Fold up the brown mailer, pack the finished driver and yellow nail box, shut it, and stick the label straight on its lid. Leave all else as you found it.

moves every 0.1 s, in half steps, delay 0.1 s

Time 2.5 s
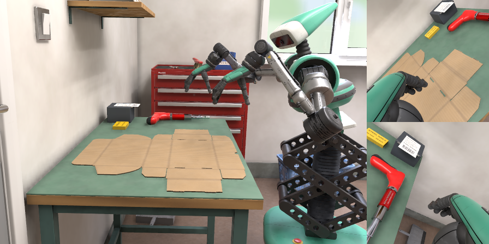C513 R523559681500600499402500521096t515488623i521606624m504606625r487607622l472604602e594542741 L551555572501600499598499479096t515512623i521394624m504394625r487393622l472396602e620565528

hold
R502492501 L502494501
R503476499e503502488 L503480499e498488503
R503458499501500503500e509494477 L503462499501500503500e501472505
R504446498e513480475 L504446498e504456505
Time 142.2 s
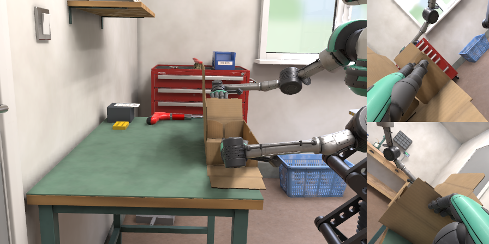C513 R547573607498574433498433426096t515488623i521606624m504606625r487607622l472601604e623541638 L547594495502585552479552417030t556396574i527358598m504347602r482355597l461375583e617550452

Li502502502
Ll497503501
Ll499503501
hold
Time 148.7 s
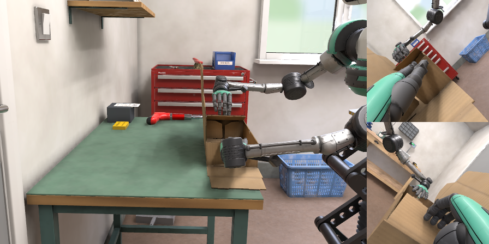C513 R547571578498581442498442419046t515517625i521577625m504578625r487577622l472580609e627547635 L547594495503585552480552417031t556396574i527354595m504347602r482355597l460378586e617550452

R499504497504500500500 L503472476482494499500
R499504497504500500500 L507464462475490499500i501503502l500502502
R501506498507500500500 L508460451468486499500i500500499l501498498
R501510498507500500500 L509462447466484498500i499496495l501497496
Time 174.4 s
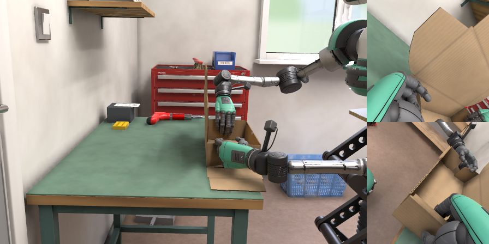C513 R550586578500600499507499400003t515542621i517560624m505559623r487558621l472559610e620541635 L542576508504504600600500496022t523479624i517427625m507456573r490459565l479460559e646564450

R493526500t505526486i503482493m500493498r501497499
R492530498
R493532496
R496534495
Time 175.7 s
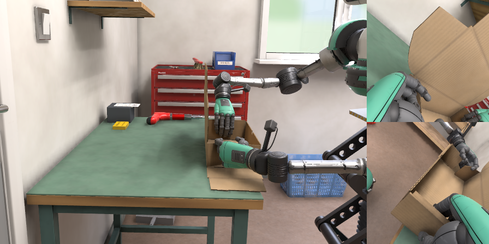C513 R549587578499600499507499400003t518540622i521558624m505557623r488556620l472559610e620541634 L542576508504504600600500496022t522478624i517426625m507456573r490459565l479460559e646564450

hold
R498526496 L498508485t493508501i498495501
R499520497 L500492472500498496500t492518502i497484502m500500501r500500501
R498514499 L503474469497498498500t494530500i498476500l500501501
R500508500 L504452479493500500500i500477498e510474457
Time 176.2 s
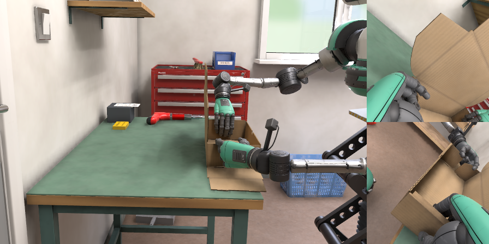C513 R549587578500600500507500400003t518540622i521558624m505557623r488556620l472559610e620541634 L543573504503506600600498497046t516495626i515411627m507456574r490459565l479461559e648563446

L508426498479502504500t499518497i500483497e502454436
L513414517469504505500r500500501e494434421
L515438537464504506500i500497499e482432433
L512474549462506505500e472440453
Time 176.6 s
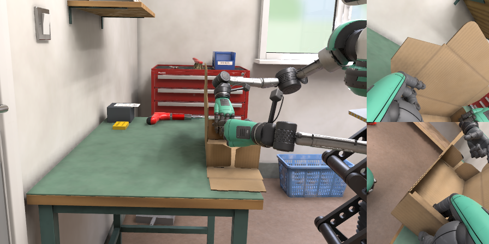C513 R549587578500600500507500400003t518540622i521559624m505558624r488557620l472559610e620541634 L545559507505525597600500495071t515512623i515395624m507456574r490459566l479461560e647551432

L510496557459506506500
L509498559459504506500
L510500560461504507500
L511498558461504507500
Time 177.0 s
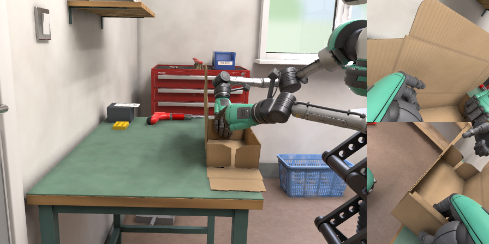C513 R549587578500600500507500400003t518540622i521559624m505558624r488557620l472559610e620541634 L548560519507552585599502490072t515512623i515395624m507456574r490459566l479461560e638542428

L511500558459504506500
L509500559459504506500
L508500561461504507500
L511500563461504507500
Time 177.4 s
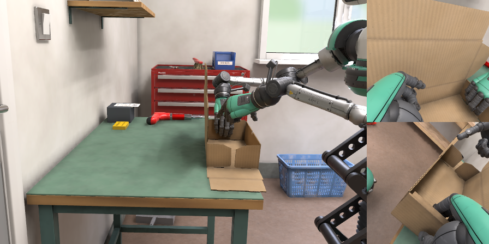C513 R549587578500600500507500400003t518540622i521559624m505558624r488557620l472559610e620541634 L550560530507574567599504486072t515512623i515395624m507456574r490459566l479461560e628543434

L522498565459504506500
L537498567459504506500
L547496568459506506500
L555496571460506504500
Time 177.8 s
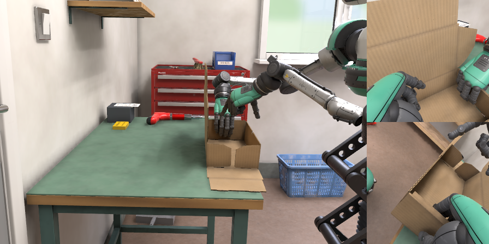C513 R549587578500600500507500400003t518540622i521559624m505558624r488557620l472559610e620541634 L557560543505590544598503482072t515512623i515395624m507456574r490459566l479461560e617545446

L557496572460504504500
L558496575461504507500
L552496580462504505500
L547496589465504504500
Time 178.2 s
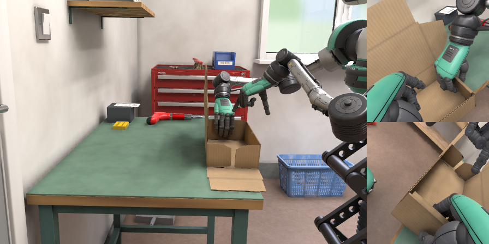C513 R549587578500600500507500400003t518540622i521559624m505558624r488557620l472559610e620541634 L568560557502598518598502479072t515512623i515395624m507456574r490459566l479461560e605544465

L537494602470504503500e456470630
L527492603476504504500
L515494568485502502500
L506498525
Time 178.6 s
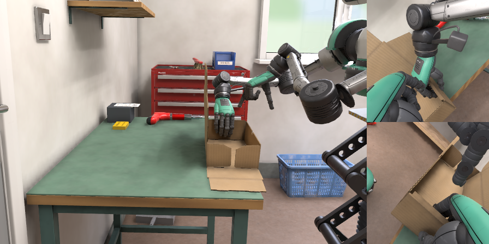C513 R549587578500600499507499400003t518541622i521559624m505558624r488557620l472559610e620541634 L574558576500600500597500476072t515512623i515395624m507456574r490459566l479461560e599538489

hold
hold
hold
hold
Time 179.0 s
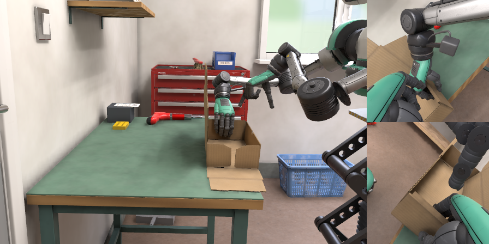C513 R549587578500600500507500400003t518541622i521559624m505558624r488557620l472559610e620541634 L574558576500600500597500476072t515512623i515395624m507456574r490459566l479461560e599538489

L496502502
hold
hold
hold
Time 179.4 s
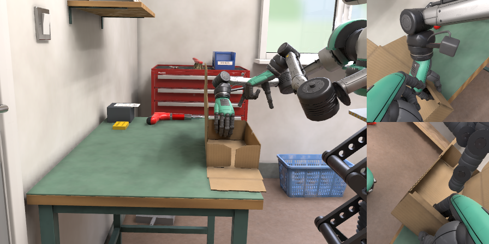C513 R549587578500600500507500400003t518541622i521559624m505558624r488557620l472559610e620541634 L574558576500600500597500476072t515512623i515395624m507456574r490459566l479461560e599538489

Lm500500501
Li502500500m499499512r500501505l500500501
Li504499500m498489532r499499525l501502514
Li505499500m498461546r497474549l499490538
Lm498441537r496443548l494458546
Lm500457518r498442528l492436527
